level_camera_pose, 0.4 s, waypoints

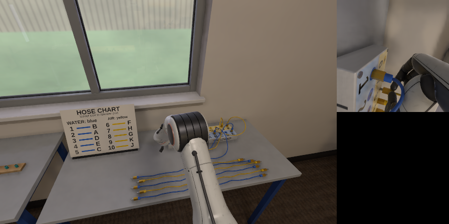R 94 700 844, 77 45 45, -49 -5 87, 0, tips 24 52 156, 26 78 158, 10 64 89, -15 61 79, -31 59 72. Base. Camera 775, 0 56 83, 100 0 0
R524675461577545545451495587000t500500500i500500500m500500500r500500500l500500500 B500500500

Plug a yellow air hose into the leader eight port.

R523679460577543547450494587000t504523487i505477485l500500501 B499500500
